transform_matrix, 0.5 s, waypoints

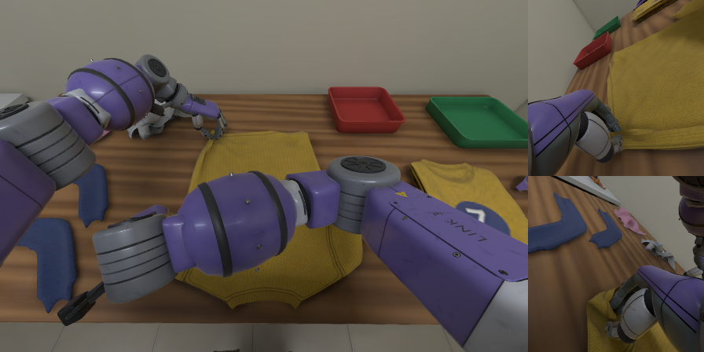R 331 202 22, 0 -1 -100, 81 58 0, 21, tips 15 29 124, 21 65 125, 4 65 125, -13 63 122. L 674 159 14, 0 0 -100, -31 95 0, 1, tips 17 -45 119, 20 -59 123, 4 -63 123, -13 -65 122. Base. Head 0 52. Camera 186 0 435, 62 0 -78, 0 -100 0
right matrix: -0.583 0.812 0.001 0.331 0.812 0.583 -0.006 0.202 -0.005 -0.002 -1.000 0.022; gripper: 0.021; thumb: 0.015 0.029 0.124; index: 0.021 0.065 0.125; middle: 0.004 0.065 0.125; ring: -0.013 0.063 0.122
left matrix: -0.951 -0.310 -0.001 0.674 -0.310 0.951 -0.003 0.159 0.002 -0.003 -1.000 0.014; gripper: 0.001; thumb: 0.017 -0.045 0.119; index: 0.020 -0.059 0.123; middle: 0.004 -0.063 0.123; ring: -0.013 -0.065 0.122
base: 0.000 0.000 0.000
head: 0.000 0.902

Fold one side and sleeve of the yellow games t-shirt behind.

right matrix: -0.585 0.811 0.002 0.331 0.811 0.585 -0.006 0.202 -0.006 -0.002 -1.000 0.022; gripper: 0.008; thumb: 0.015 0.036 0.124; index: 0.021 0.059 0.125; middle: 0.004 0.057 0.125; ring: -0.013 0.052 0.122
left matrix: -0.951 -0.310 0.000 0.676 -0.310 0.951 -0.002 0.153 0.001 -0.002 -1.000 0.013; gripper: 0.000; thumb: 0.021 -0.072 0.103; index: 0.020 -0.038 0.115; middle: 0.005 -0.050 0.119; ring: -0.013 -0.057 0.122
head: -0.002 0.902
